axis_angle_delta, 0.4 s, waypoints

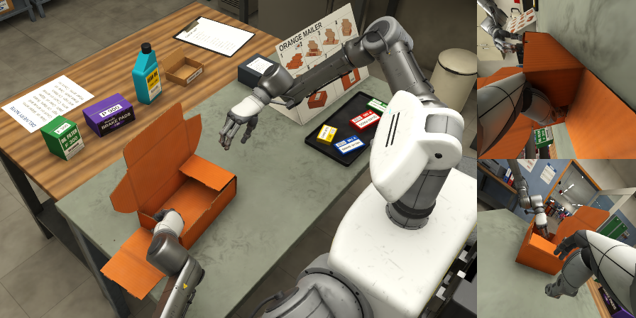R 627 -216 120, 6 39 -92, 12 91 40, 66, tips 12 10 134, 25 94 135, 7 90 135, -11 43 71. L 628 125 27, 76 11 -64, -15 99 0, 0, tips 17 -42 133, 25 -55 136, 5 -54 134, -11 -54 131. Base. Camera -33 510 1087, 46 -51 -73, -75 -66 -1

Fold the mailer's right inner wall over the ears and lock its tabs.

right position: -1.3 2.8 0.6; rotation: -0.90 0.16 0.40 5.7; gripper: 5.0; thumb: 0.1 0.9 0.0; index: 0.0 -1.0 0.0; middle: 0.0 -0.7 0.0; ring: 0.0 0.0 0.0
left position: 0.1 0.3 -1.5; rotation: 0.56 -0.60 0.57 0.3; thumb: 0.6 -4.2 -2.4; index: -0.7 2.7 -1.5; middle: 0.0 1.0 -0.6; ring: 0.0 0.4 -0.3
base: 0.0 0.0 0.0
